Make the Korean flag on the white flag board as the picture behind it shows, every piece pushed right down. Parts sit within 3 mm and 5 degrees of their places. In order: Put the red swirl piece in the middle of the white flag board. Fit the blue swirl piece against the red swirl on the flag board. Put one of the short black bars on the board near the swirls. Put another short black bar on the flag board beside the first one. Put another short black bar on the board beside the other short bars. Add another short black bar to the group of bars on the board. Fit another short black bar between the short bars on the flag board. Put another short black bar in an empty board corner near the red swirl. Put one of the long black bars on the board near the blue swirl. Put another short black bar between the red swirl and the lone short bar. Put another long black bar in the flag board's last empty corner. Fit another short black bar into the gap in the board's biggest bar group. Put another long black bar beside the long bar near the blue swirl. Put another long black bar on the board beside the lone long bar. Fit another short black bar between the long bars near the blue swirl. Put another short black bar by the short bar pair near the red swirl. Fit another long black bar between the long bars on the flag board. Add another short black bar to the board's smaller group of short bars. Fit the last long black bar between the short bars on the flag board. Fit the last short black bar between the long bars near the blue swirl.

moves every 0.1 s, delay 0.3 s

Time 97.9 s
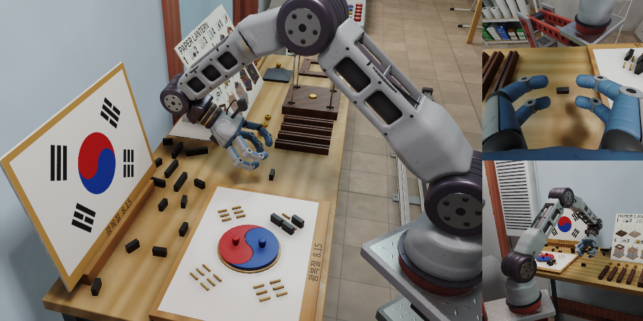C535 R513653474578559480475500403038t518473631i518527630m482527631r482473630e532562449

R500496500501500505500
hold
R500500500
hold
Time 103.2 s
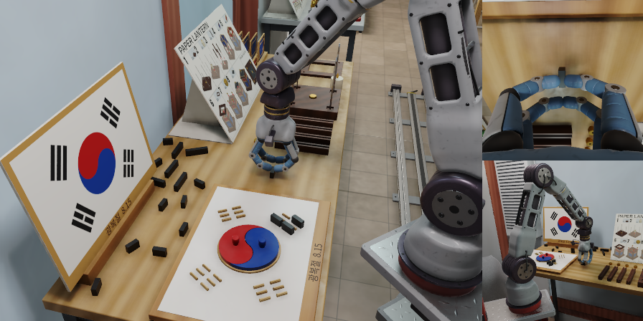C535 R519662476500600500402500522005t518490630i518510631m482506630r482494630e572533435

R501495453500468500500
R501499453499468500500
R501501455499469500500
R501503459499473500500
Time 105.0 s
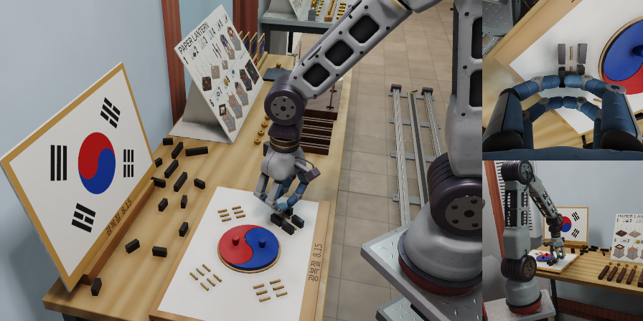C535 R520658434500600500425500434005t518490630i518510631m482506630r482494630e583527416

R500505499
R500504499
R500503500
R500502500
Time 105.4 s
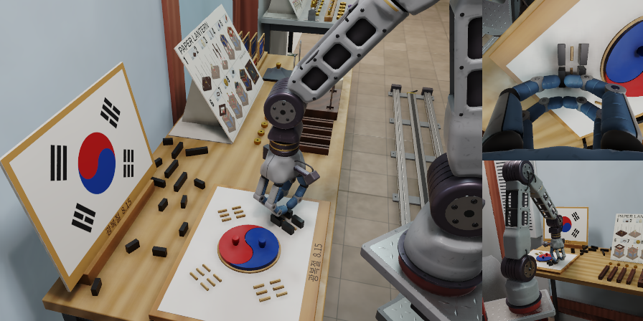C535 R520660434500600500425500434005t518490630i518510631m482506630r482494630e582527417

R500502500
R500500500
hold
hold
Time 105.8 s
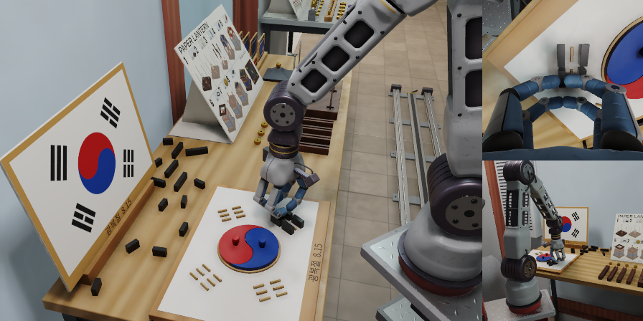C535 R520661434500600500425500434005t518490630i518510631m482506630r482494630e580528417

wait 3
Rt500502499i500496498m500498499r500502499
R500499500t500501500i500499500m500499500r500501500
Rt500499500i500501500m500501500r500499500
R500500500
Rt500498500i500502500m500501500r500499500
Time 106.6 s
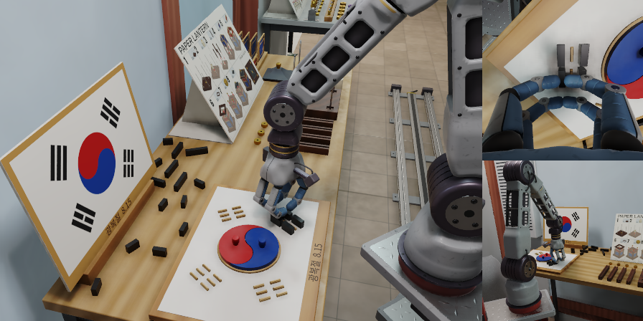C535 R520661434500600500425500434005t518490630i518510631m482506630r482494630e581528417

Rt500496500i500504500m500506500r500494500
Rt500495500i500505500m500508500r500492500
hold
R500497500
R497493500r500498501
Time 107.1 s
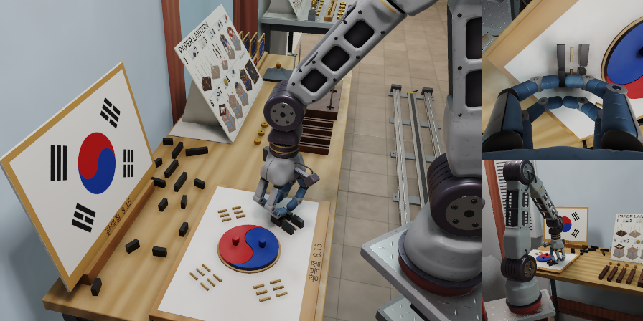C535 R520661434500600500425500434009t518487631i518512631m482508630r482492630e581528417

R486489498500498500500
R474487496500495500500i500501500m500502500r500498500
R463490494500490500500t500496500i500505500m500505501r500495500
R455493492500487500500t500493500i500508500m500508501r500492500
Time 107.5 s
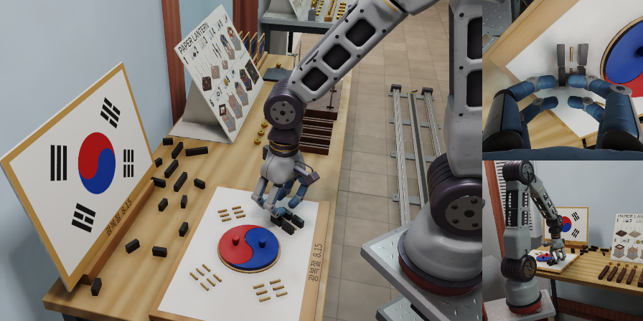C535 R519659434500600500425500434016t518484630i518516631m482515630r482485630e582527417

R452497492500485500500t500492500i500508500m500508500r500492500
R452499492500485500500t500495500
R452501492500485500500
R452501492500485501500m500501500
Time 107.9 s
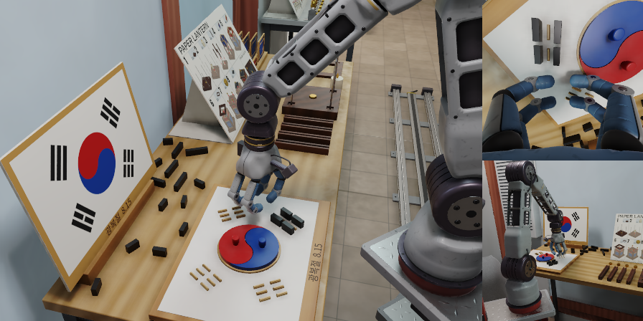C535 R504655431500600500434500424023t518480631i518519631m482519631r482481631e574529417

R452503492500485501500
R454505492500486501500
R460509493500488500500
R467511495500491501500
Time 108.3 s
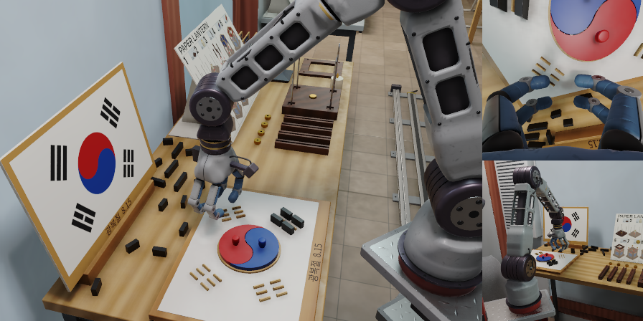C535 R484655428501600500453501412034t518475630i518525631m482525630r482475631e558535417

R478514497500495501500
R489513498
R496510499
R499505500
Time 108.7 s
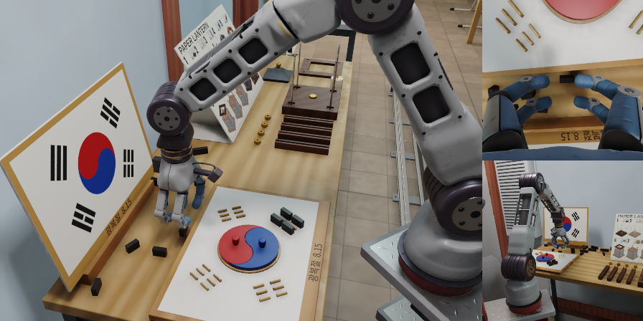C535 R467658425501600501470501405034t518475630i518525631m482525630r482475631e545543416

hold
R500500500
hold
hold
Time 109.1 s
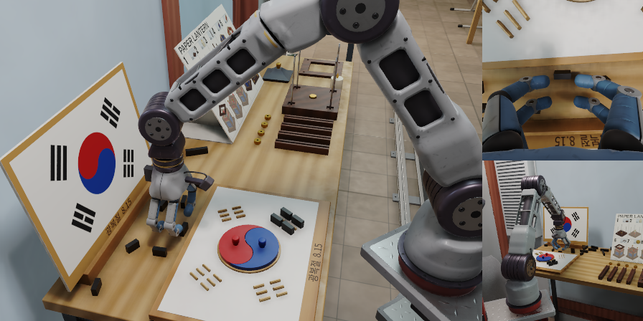C535 R463663424500600501471501404034t518475630i518525631m482525630r482475631e541545416

hold
R500503500
R500507500t500502500i500498500m500498500r500502500
R500508500t500506500i500495500m500495500r500505500
R500505500i500495500
Ri500495500m500495500r500505500
R500501500t500502500i500495500m500495500r500505500
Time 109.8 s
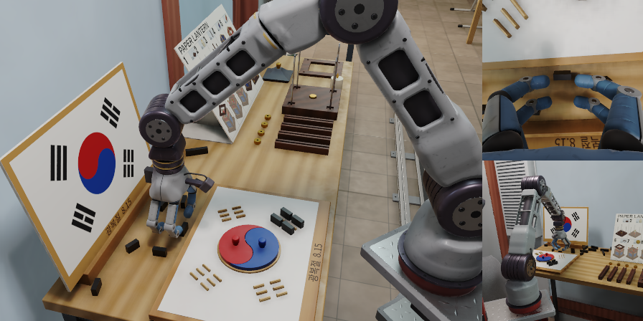C535 R463664424500600501471501404033t518475631i518525631m482524630r482475630e540546416

Ri500495500m500495500r500505500
Rt500498500i500499500m500499500r500501500
Rt500500499i500496498m500498499r500502499
Rt500502498i500495497m500497498r500503498
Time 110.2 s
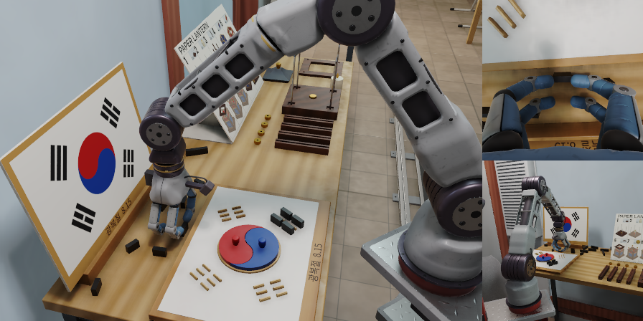C535 R463665424500600501471501404022t518481631i518519631m482519630r482481630e539546417

hold
Rt500505499i500494498m500496499r500504499
R500497500i500493498m500497499r500503499
R502491500
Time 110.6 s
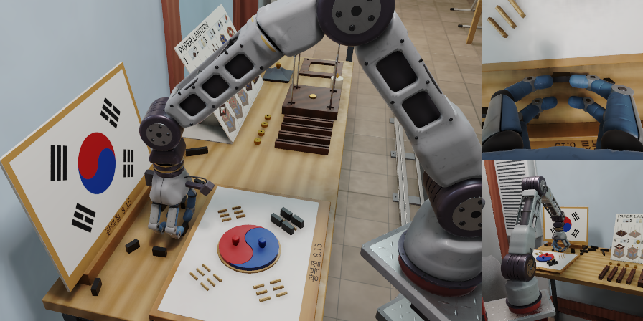C535 R463665424500600501471500404022t518480630i518517630m482516630r482484630e539546417

R508481499499496500500t500504498
R516472498499490500500
R529472497500482500500
R541478496500476499500
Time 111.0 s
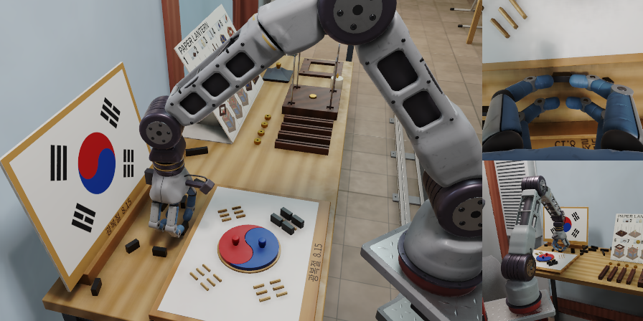C535 R464664424500600501471501404021t518480631i518517631m482512628r482488628e540546416

R549486495500473499500
R552492495500472500500
R553496495500472500500
R552499495500473499500
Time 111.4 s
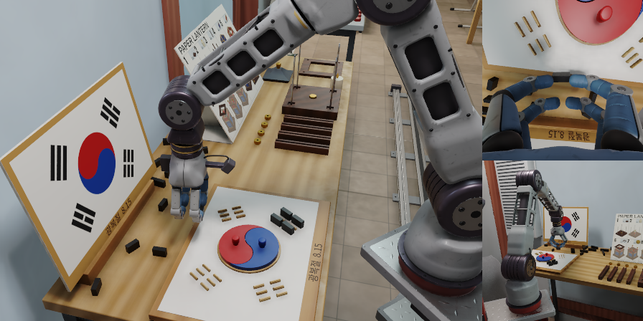C535 R475653423500600500495500400021t518480631i518517631m482512628r482488628e554537415

R552501495500473499500
R550502496500474499500
R546503496500478499500
R538505496500483499500
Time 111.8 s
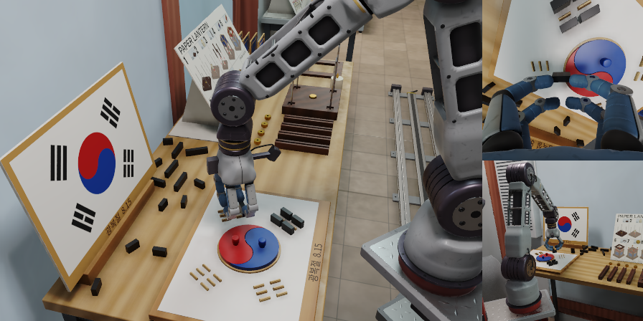C535 R498651421500600500535500406021t518480631i518517631m482511628r482488628e572530414

R528507497500490500500
R517509499500496500500
R508508500
R502505500
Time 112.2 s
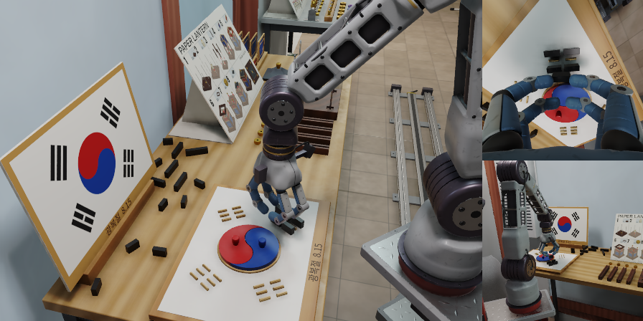C535 R517652419500600500564500423021t518480631i518517631m482511628r482488628e587526412

hold
hold
hold
hold
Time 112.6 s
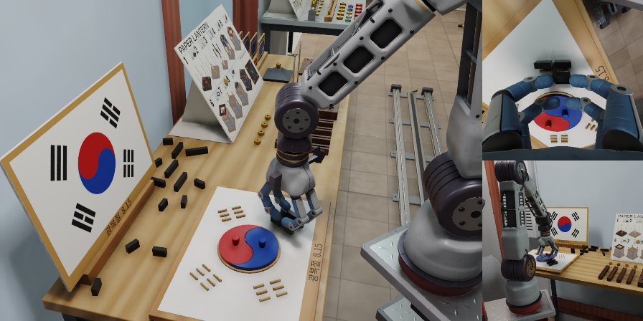C535 R522655419500600500567500425021t518480631i518517631m482511628r482488628e589526412

hold
R500501500
R500503499
R501505499
R501506499500499500500
R501506500
R500506500
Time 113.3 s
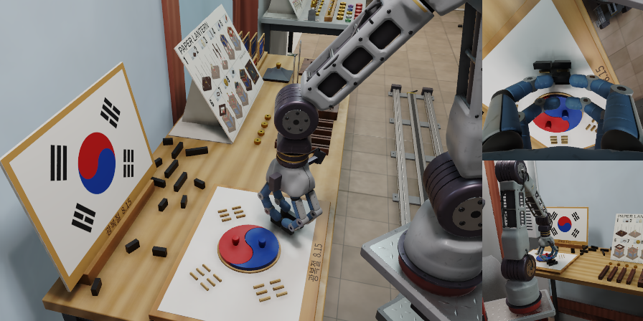C535 R522656419500600500566500425021t518480631i518517631m482511628r482488628e588526412

R500505500
R499505500
R500504500
R500503500
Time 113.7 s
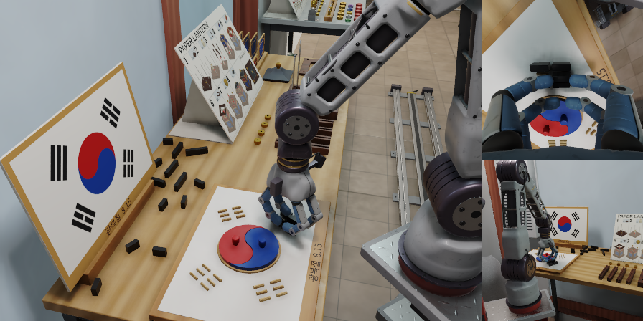C535 R522659419500600500567500426021t518480631i518517631m482511628r482488628e586526412

R500502500
R500502500
hold
R500500500
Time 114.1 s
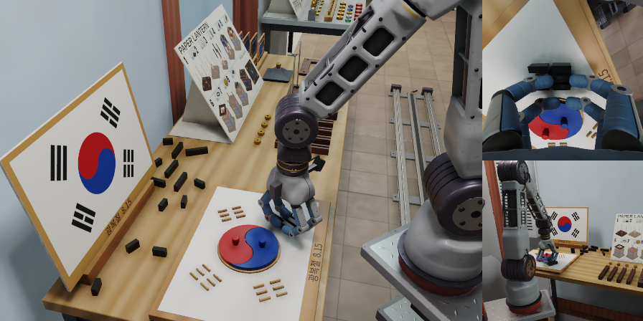C535 R522660419500600500567500426021t518480631i518517631m482511628r482488628e585527412

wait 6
Rt500502499i500497499
R500499500t500499500i500500501
Ri500501500m500501500r500499500
R500500500
Rt500498500i500503499m500506501r500494501
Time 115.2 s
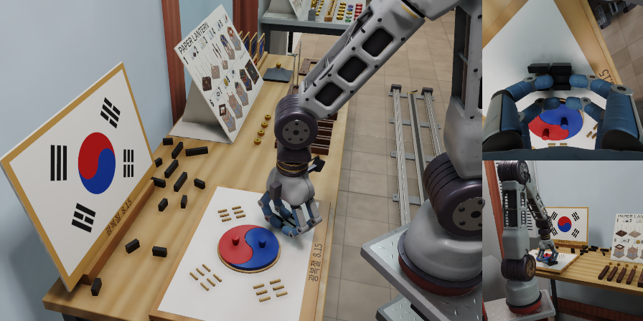C535 R522661419500600500567500426021t518480631i518517631m482511628r482488628e584527412

Rt500495500i500506500m500510502r500490502
Ri500507500m500511502r500489502
Rt500497500i500505500
R500496500m500505501
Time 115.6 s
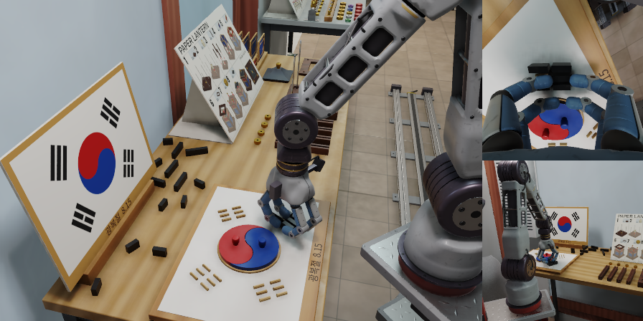C535 R522660419500600500567500426023t518479631i518518631m482513628r482487628e585527412

R498492502t500507499i500497499m500498500r500502500
R492485510t500509499i500494499m500496500r500505500
R483480519500502500500
R474482530500505500500t500503500i500495500m500496500r500504500
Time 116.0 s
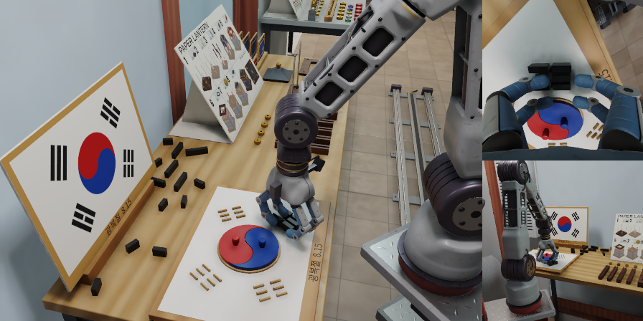C535 R522660419500600500567500426034t518474631i518524631m482523630r482476630e585527412

R467489538500507500500i500496500m500496500r500504500
R464494542500508500500t500501500
R464497542500508500500t500499500i500497499
R464500542500508500500t500501499i500495498m500495498r500505498
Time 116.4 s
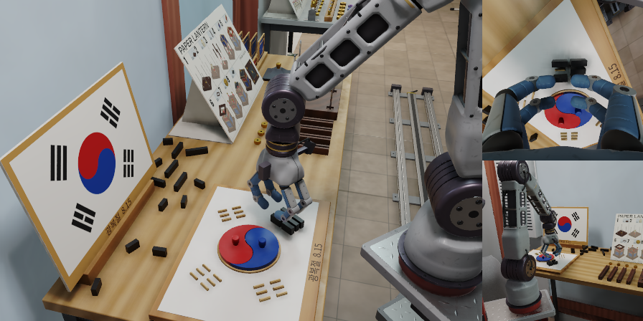C535 R515653426500600500565500424020t518483630i518519630m482519630r482481630e585527414

R464501542501509500500t500499500i500500501m500500501r500500501
R464501542501509500500t500502499i500498499m500497499r500503499
R463500542501509500500t500501501i500502501m500501501r500498501
R464500542501509500500
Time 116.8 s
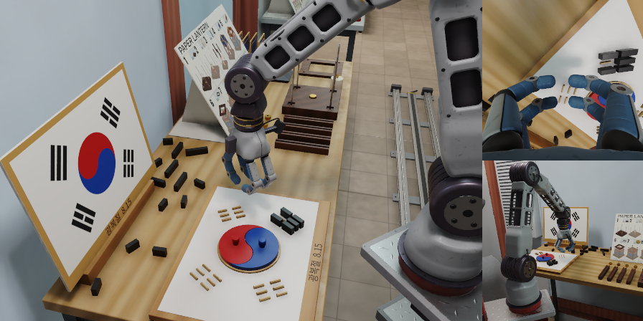C535 R500651444500600499555499417016t518483630i518515630m482516630r482484630e571531421

R464500542501509501500t500500501
R464501542500509501500
R464501542500508500500
R464500542501508500500
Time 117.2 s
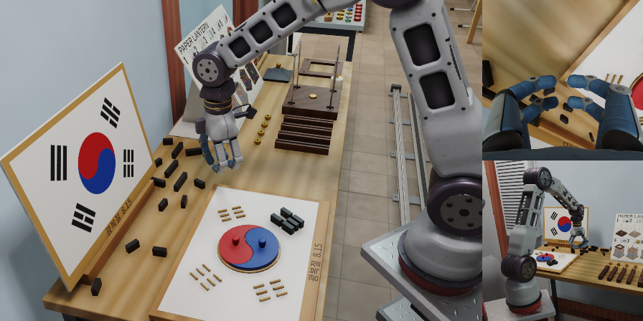C535 R485651463501600500543499410015t518484630i518515630m482515630r482485630e557538430

R463500542501509501500
R464501542500509501500
R464502542500509500500
R464505541501508500500
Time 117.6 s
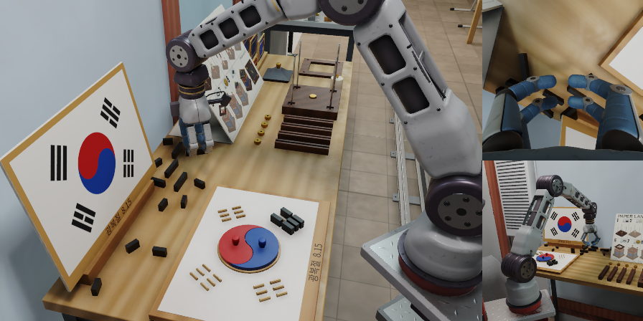C535 R469651481501600500532499405016t518484631i518516630m482515630r482484630e544548441

R466509539501508501500
R471515534501506501500
R477519527500504501500
R485520516
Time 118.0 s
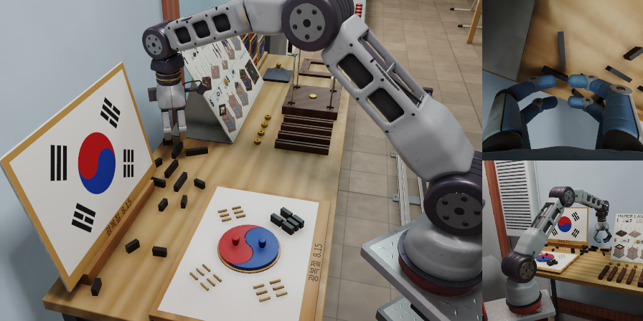C535 R454652499501600499519499402016t518484631i518516630m482515630r482484630e532564452

R493517508
R497512502
R499506501501500500500
R500502500
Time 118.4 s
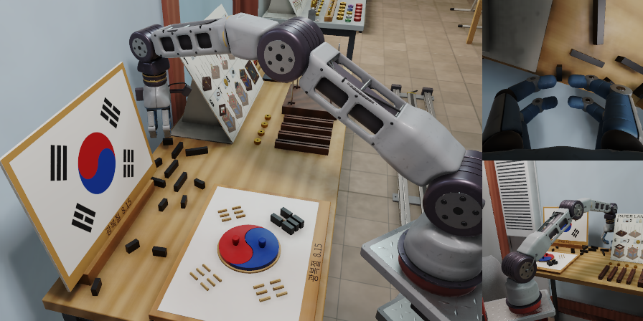C535 R444660510500600499512499401016t518484631i518516630m482515630r482484630e523582460

hold
hold
hold
hold
